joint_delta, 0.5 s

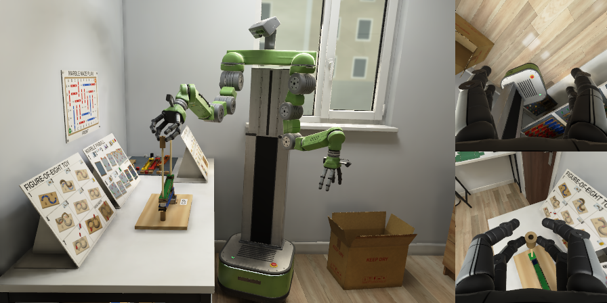R joints 3 38 30 48 20 -73 111, 849 -234 1127, 82 -4 -57, -5 -100 0, 36, tips 18 -26 147, 18 26 146, -18 16 149, -18 -17 149. L joints 51 -23 20 115 121 146 -133, 246 397 829, 0 0 -100, 91 -41 0, 126, tips 18 74 147, 18 -74 147, -18 -74 147, -18 74 147. Torso joints 739. Base. Camera 1961 365 1350, -93 -28 -22, -30 95 4

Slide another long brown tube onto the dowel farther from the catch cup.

R501493495501497513495501t500500500i500500500m500489496r500511496
